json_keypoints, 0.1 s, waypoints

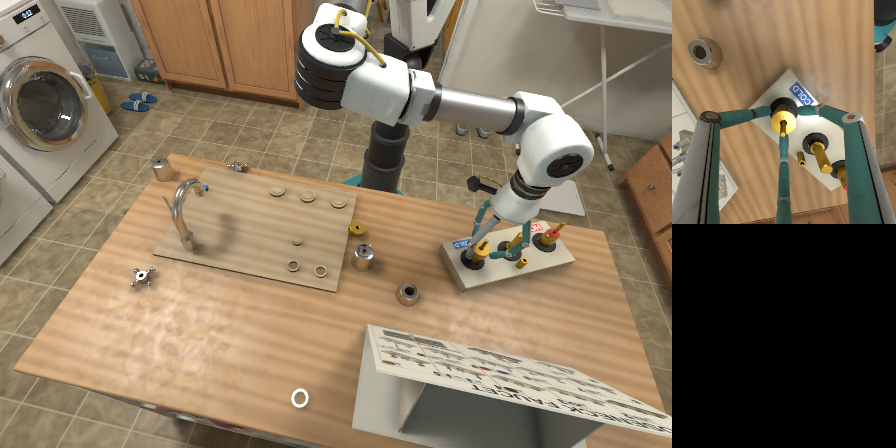R 569 -246 80, 0 0 -100, 2 100 0, 46, tips 0 -30 199, 26 15 200, -26 15 200. Base. Camera 699 -757 698, -47 36 -81, 55 83 5
{"arm": {"points": [569.7, -246.1, 199.6, 568.6, -278.9, 79.5, 570.2, -212.5, 79.7], "thumb": [0.0, -29.7, 199.4], "index": [25.6, 14.6, 199.5], "middle": [-25.6, 14.8, 199.8]}, "base": [0.0, 0.0, 0.000]}

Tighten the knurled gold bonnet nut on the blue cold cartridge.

{"arm": {"points": [569.2, -245.7, 199.5, 593.1, -268.2, 79.4, 544.9, -222.8, 79.5], "thumb": [0.0, -29.0, 199.5], "index": [25.7, 14.8, 199.5], "middle": [-25.6, 14.9, 199.9]}, "base": [0.0, -0.2, 0.001]}
